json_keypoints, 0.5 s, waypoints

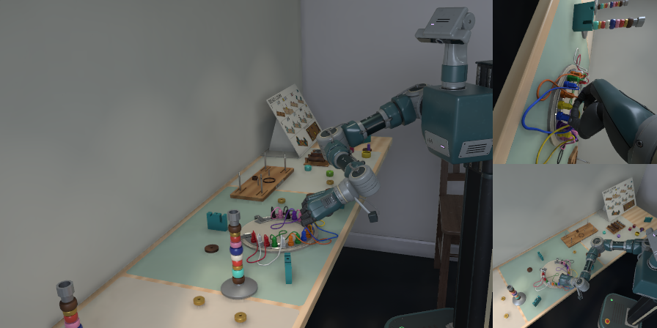R 555 75 41, 36 -64 -68, 88 47 2, 0, tips 18 40 106, 20 49 106, 6 45 62, -10 43 56, -22 42 51. Base. Camera 937 1401 699, -15 -94 -32, -98 18 -6
{"arm": {"points": [511.1, 151.8, 122.5, 545.8, 70.4, 40.8, 563.4, 79.9, 41.3], "thumb": [18.2, 40.2, 105.5], "index": [19.6, 49.2, 106.5], "middle": [6.2, 45.5, 62.3], "ring": [-10.0, 43.4, 55.8], "little": [-21.8, 42.3, 50.7]}, "base": [0.0, 0.0, 0.000]}

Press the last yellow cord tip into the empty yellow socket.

{"arm": {"points": [511.4, 155.8, 126.5, 545.1, 73.2, 45.6, 562.8, 82.8, 45.7], "thumb": [22.0, 64.7, 87.8], "index": [25.5, 27.1, 87.1], "middle": [6.0, 45.5, 61.9], "ring": [-10.1, 43.4, 55.7], "little": [-21.3, 42.3, 50.8]}, "base": [-0.1, 0.0, 0.000]}
